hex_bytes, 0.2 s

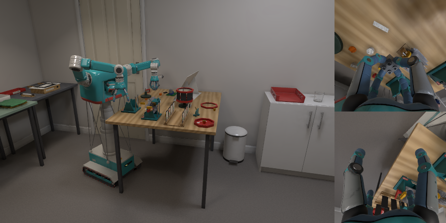R -351 490 1643, -1 100 0, 53 0 85, 126, tips 0 -73 123, 72 0 123, 0 72 123, -72 0 123. L -125 553 2181, 0 100 0, 95 0 -30, 25, tips 0 18 122, 20 0 122, 0 -21 122, -18 0 122. Base. Camera 714, 0 34 94, 100 0 0

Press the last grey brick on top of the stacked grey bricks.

800800800800800800000800800800800800800800800800800800800A9F86987E7F080D84DEA6800800800800800800800800800800800800800800800
